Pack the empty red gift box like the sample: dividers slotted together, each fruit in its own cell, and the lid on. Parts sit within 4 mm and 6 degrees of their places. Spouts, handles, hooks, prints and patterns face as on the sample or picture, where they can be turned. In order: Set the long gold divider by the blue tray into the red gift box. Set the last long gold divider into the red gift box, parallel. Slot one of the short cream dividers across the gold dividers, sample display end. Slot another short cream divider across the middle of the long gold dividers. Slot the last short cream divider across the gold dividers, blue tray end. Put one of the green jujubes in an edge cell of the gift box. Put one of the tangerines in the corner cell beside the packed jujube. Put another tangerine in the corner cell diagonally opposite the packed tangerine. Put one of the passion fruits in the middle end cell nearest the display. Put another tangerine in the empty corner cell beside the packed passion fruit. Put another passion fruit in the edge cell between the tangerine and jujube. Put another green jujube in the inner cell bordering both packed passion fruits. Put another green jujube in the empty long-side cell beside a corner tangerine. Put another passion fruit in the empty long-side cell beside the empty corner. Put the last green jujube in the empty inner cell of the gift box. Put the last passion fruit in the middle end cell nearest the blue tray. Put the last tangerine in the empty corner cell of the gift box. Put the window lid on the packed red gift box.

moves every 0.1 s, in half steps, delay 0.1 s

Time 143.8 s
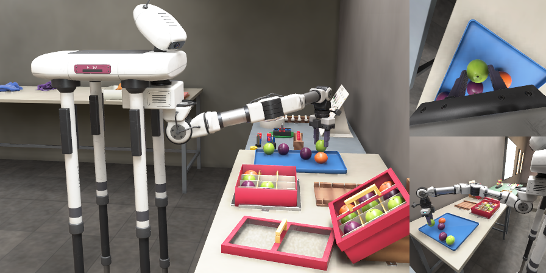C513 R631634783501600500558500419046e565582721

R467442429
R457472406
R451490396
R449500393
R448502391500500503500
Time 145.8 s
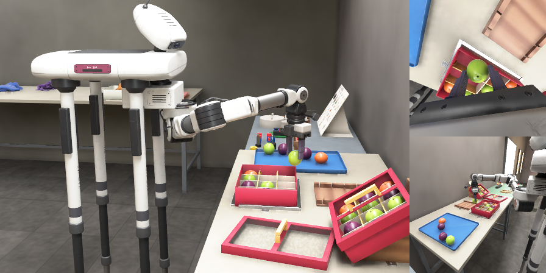C513 R581624680501600500558499418046e499577638

R455504403
R466522428
R479542453
R490560477
R495564491
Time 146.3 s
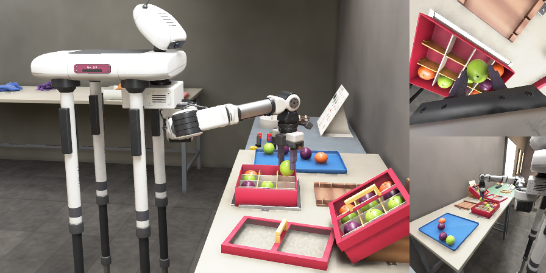C513 R572630662501600500558499418046e486583634

R500556500
R501540502
R501520502
hold
hold
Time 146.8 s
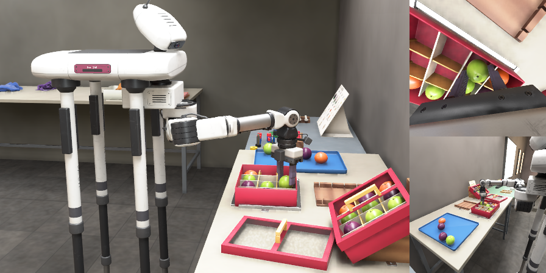C513 R572640661501600500558499418046e486587634

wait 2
R500502497
R502506496
R502510496
R502510499
R500510500
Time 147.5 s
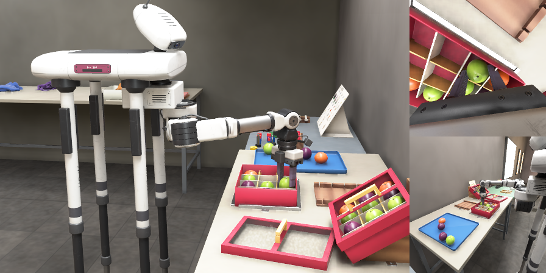C513 R572642661501600500558499418046e486588633

R500512500
R500512500
R500510500500500500504
hold
R500502500
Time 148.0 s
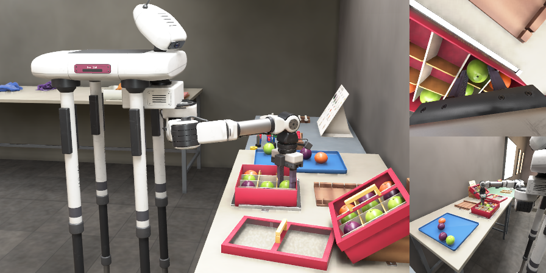C513 R572644661501600499558499418046e486589633

hold
hold
hold
hold
hold
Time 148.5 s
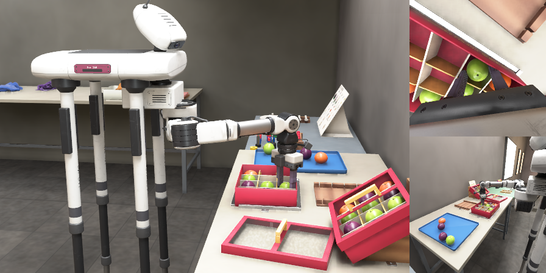C513 R572644661501600499558499418050e486589633

hold
R500492500
R500480500
R500460500
R500444503
R505438513
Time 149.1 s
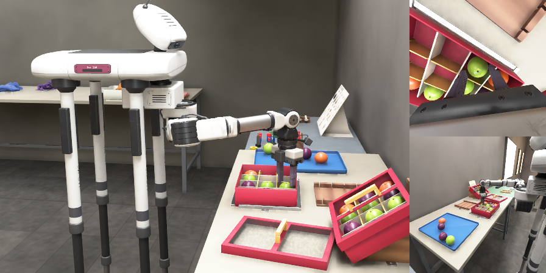C513 R572637661501600499558499418050e486586634

R512444531500500500511
R520466558
R527486583
R533498601
R535500607
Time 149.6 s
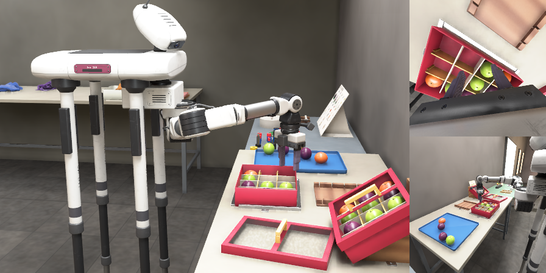C513 R578629677501600499558499418061e497579637

R534500608501500502500
R534500608
R535500607
R537500608
R535500607
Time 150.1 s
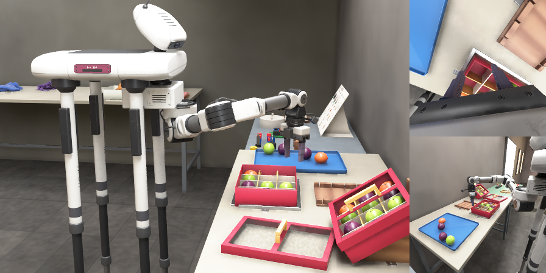C513 R587629704500600500558500418061e518576647

R535500607
R535500607e583500564
R535500610
R535500610
R535500607
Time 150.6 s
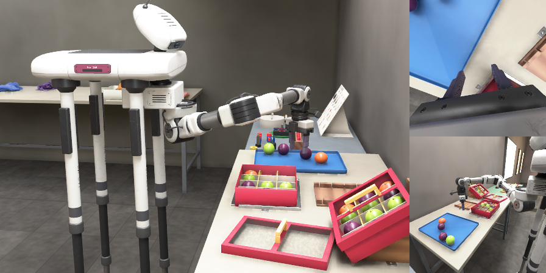C513 R597629732500600500558500418061e539575663

R535500607
R535500607
R537500608
R537500608
R535500607
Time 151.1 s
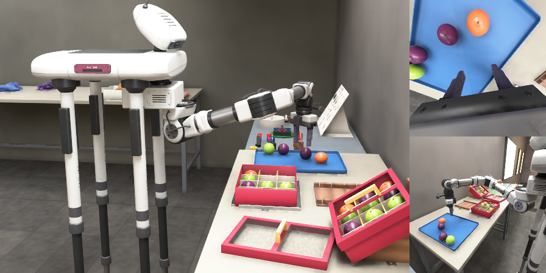C513 R607629759499600500558500418061e555575686

R533502601
R529518582
R521534560499498498500
R513540533
R505532513
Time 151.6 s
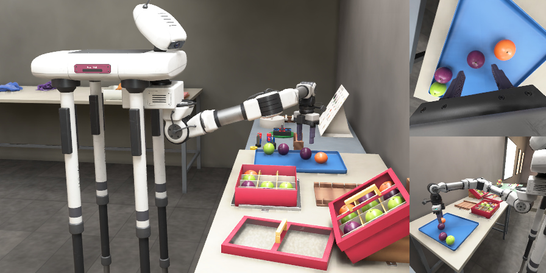C513 R613635778499600499558500419061e562579704

R501518502
hold
hold
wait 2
R500508500
R501518502500502500497
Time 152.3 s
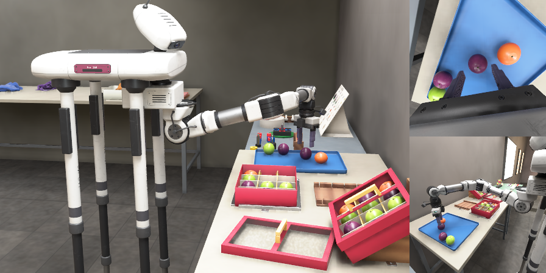C513 R613637778500600499558500419061e563580704

R503532500
R503538500
R500534500500500500497
R499524498
R500512500500500500497
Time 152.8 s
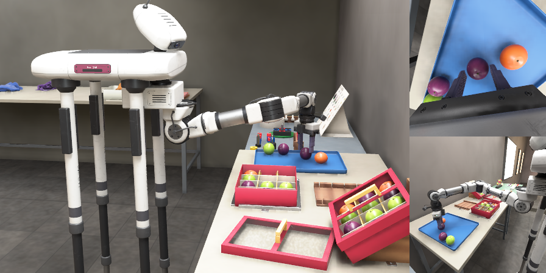C513 R614645778500600499558499418055e563584704

hold
R500500500502500499497
hold
R500500500500500500497
hold
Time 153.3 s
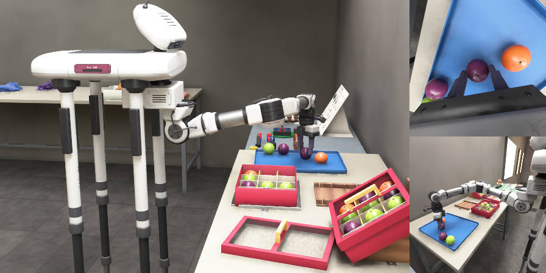C513 R614646778500600500558500418049e563584703

hold
R500494500500500500497
R500486500
R500470500
R499456498
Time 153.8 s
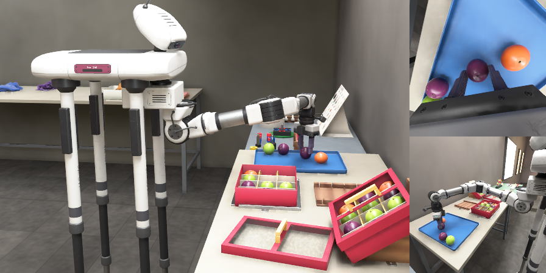C513 R614644778500600499558500418047e563583704

R498430494
R495412484
R485416458
R474440431
R467470409
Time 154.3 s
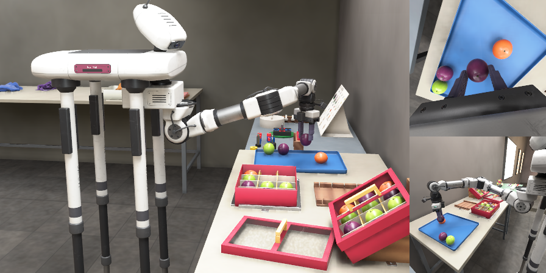C513 R611626772500600500558499418047e559574697

R463488397
R459498392
R459500390
R459502390
R460502391
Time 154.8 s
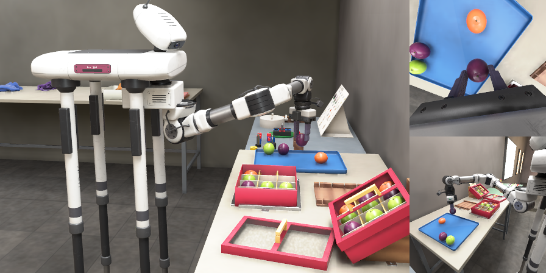C513 R601624746501600500558499418047e545571672

R459500392
R459500392
R459500392500500503500
R460500391
R460500391e419516436
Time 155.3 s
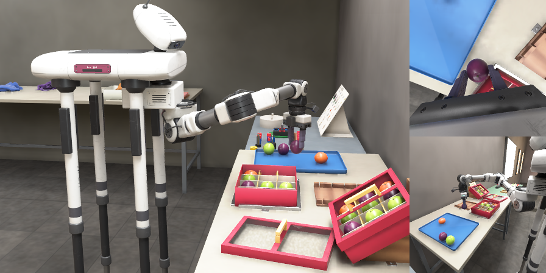C513 R590624719500600500558500418047e526573653

R460500391e418522440
R459500392
R459500392
R461500396
R466504405500500500500
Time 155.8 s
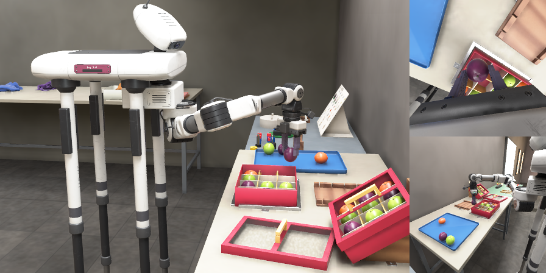C513 R579624691500600500558500418047e504577640

R474522429
R483542455
R491560479
R497566492
R500556500
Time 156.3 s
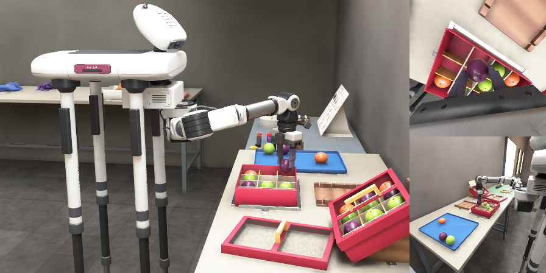C513 R574633678500600500558500418047e495584636

R500540500
R500520500
hold
hold
hold
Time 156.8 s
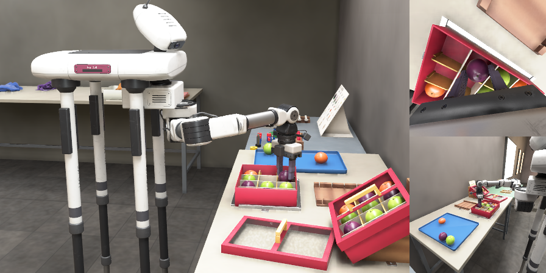C513 R574640678500600500558500418047e495587635

hold
R503502500
R504504499
R506508498
R506510498
R502510499
R500510500
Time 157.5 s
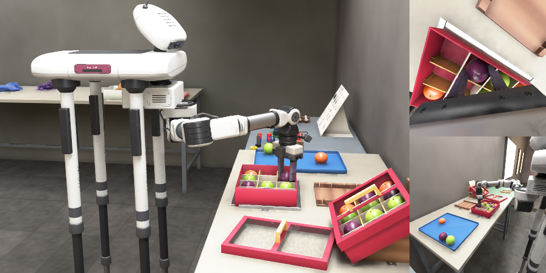C513 R575642677500600500558500418047e496588635

R499512498
R500512500500498500504
R500508500
hold
hold
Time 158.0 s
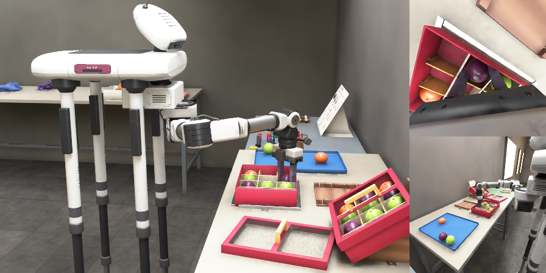C513 R575644677500600500558500419051e496589635

hold
hold
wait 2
R500490500
R500480500
R502460499
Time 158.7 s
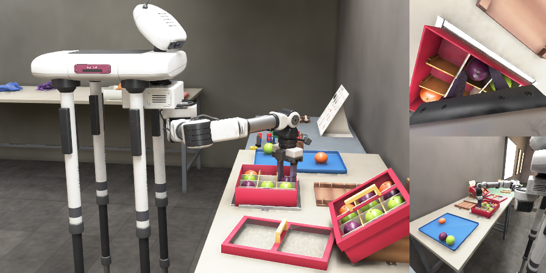C513 R575643677500600500558500419051e496588635

R501444502
R500438513
R499444531500500500509
R498464560
R499486587
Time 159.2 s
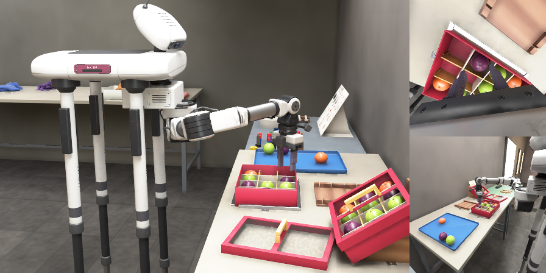C513 R575630681500600500558500419051e499581637

R500498604
R500500610500502500500
R498500611
R496500612
R499500612
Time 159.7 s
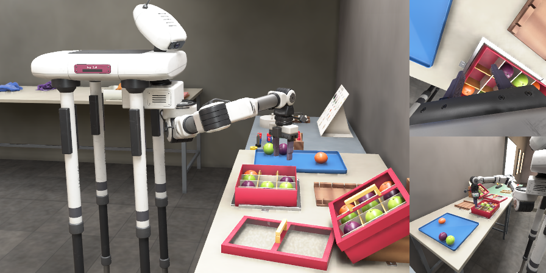C513 R576629708500600499558499418060e515575645

R499500612
R498500614
R496500612e582508560
R498500611e587524566
R501502611e581516571
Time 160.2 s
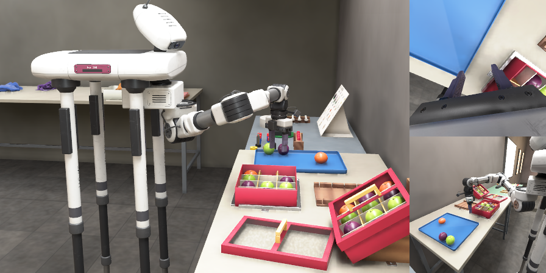C513 R576629737500600499558499418060e535574660

R499500612
R498500611
R498500611
R499500612
R499500612e548500597
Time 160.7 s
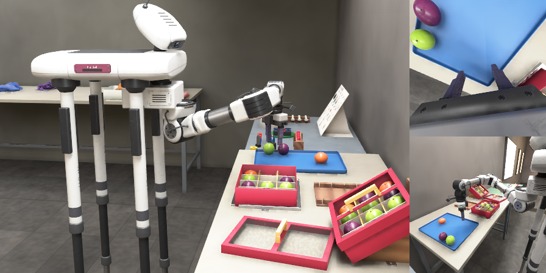C513 R576629766500600499558499418060e552572682

R499500612e551526600
R500500610e545530599
R499504605e534518598
R498520585e521512582
R500536561
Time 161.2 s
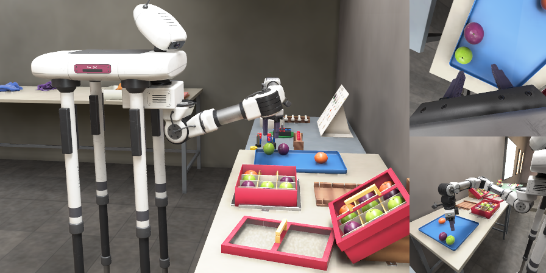C513 R576630793500600500558500418060e562577707

R502540532
R500530513
R498516501
R500506500
R500502500
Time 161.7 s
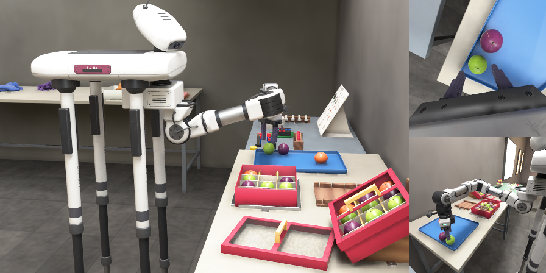C513 R576637800500600500558500418060e563580710

hold
hold
hold
R500508500
R500516500499500498497
R500530500
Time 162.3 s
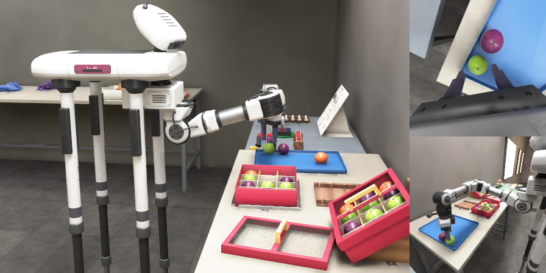C513 R576639800500600500558500418060e564580710

R500538500
R500534500
R500524500500500500497
R500512500
R500504500500500500497
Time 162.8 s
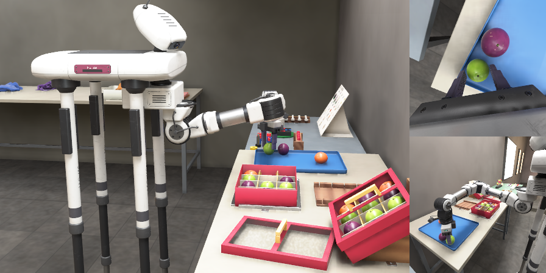C513 R576646800501600499558499418054e564583711

R500500500
R500500500500500500497
hold
R500500500500500500497
hold
R500494500
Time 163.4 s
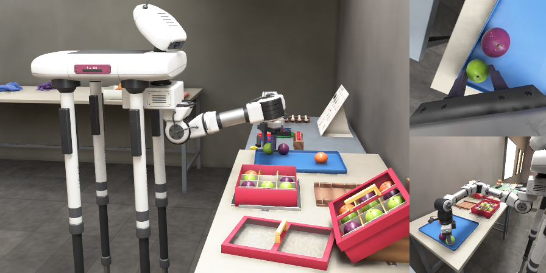C513 R576646800501600499558499418048e564583711

R500486500500500500497
R500470500
R500454497
R499430493
R499412483
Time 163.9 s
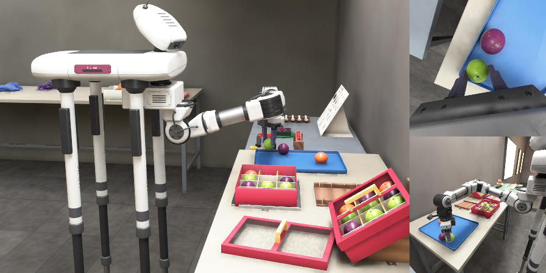C513 R576636799501600499558499418047e563579710

R494418457
R490440429
R488468403
R485488390e470504394
R486500384
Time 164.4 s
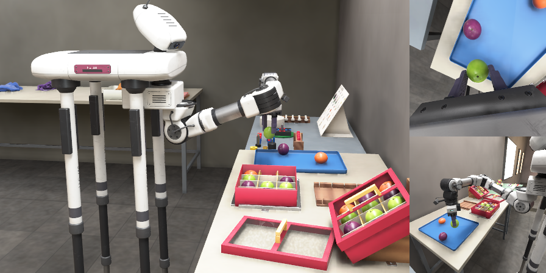C513 R573623780501600499558499418047e557573692

R486502384500500503500
R486500384
R486500384
R486500384
R486500384
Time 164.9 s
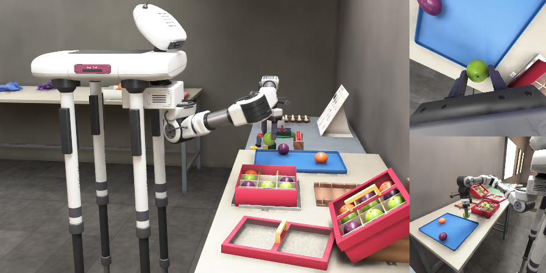C513 R569623751501600500558499418047e542576666

R484500386
R484500386e419532416
R486500384500500500500e405516424
R487500383e393498431
R487500386e395504440
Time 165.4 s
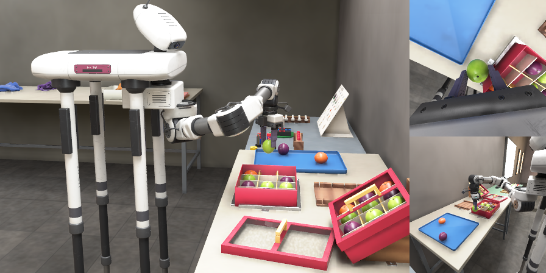C513 R565624721501600500558499418047e519581645

R487498386e393500451
R487500386e391494461
R486500384e398504468
R485500390e408514473
R488504397e412494485
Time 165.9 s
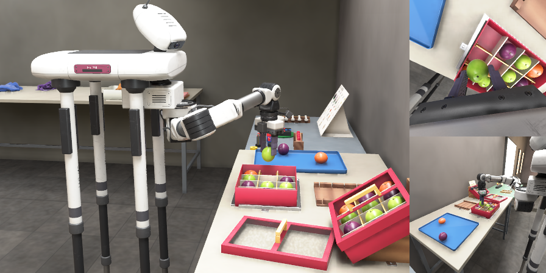C513 R560623692501600500558500418047e492583635

R492522422e433492492
R495540451e458510492
R497560477500500500500
R499566493
R498556501
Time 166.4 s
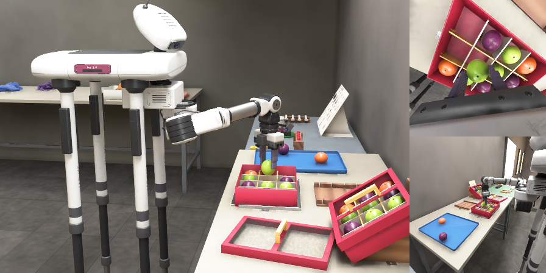C513 R559634680500600500558500418047e482586634

R500540503
R500520500
hold
hold
hold
hold
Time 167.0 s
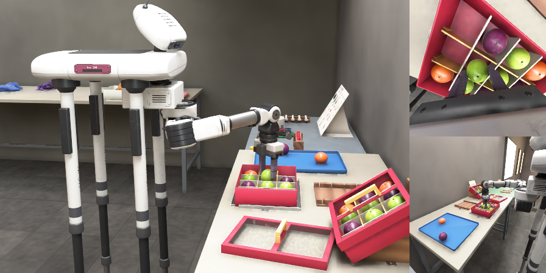C513 R559640680500600500558499418047e482589633

R500502500
R500506500
R499510498
R499512498
R500512500
R500512500
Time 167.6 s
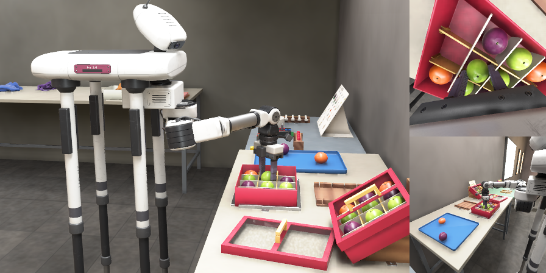C513 R559642680501600500558499418047e482590633

R500512500
R500512500
R500510500
R500510500500500500504
hold
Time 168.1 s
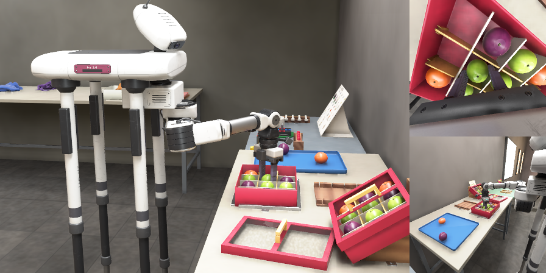C513 R559645680501600500558499418047e482591633

hold
R500500500
hold
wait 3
R500490500
R500476500
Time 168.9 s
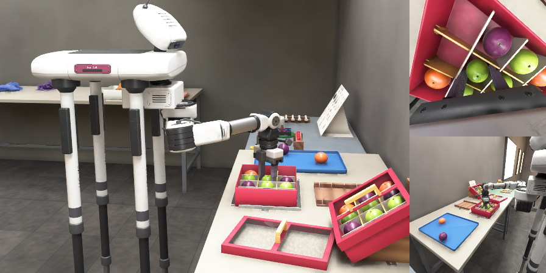C513 R559645680501600500558499418051e482591633

R500454500
R501436502
R505432513
R508442529500500500510
R514466557
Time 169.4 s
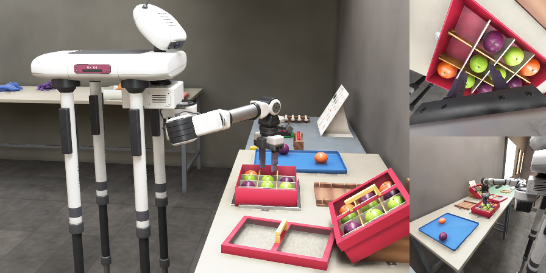C513 R559631683501600500558499418051e484584634

R521486582
R528498600
R530500606
R528500607
R528500607500500500500
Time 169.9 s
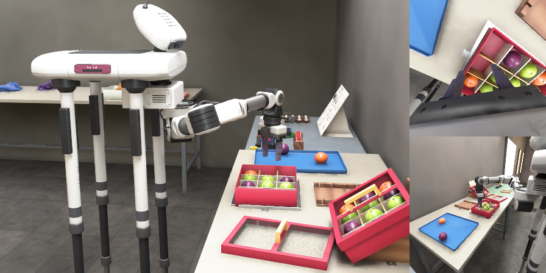C513 R566629707501600499558499418061e506576641

R530500609
R530502609
R528500607e595490566
R528500607e599516568
R530500609e596522574
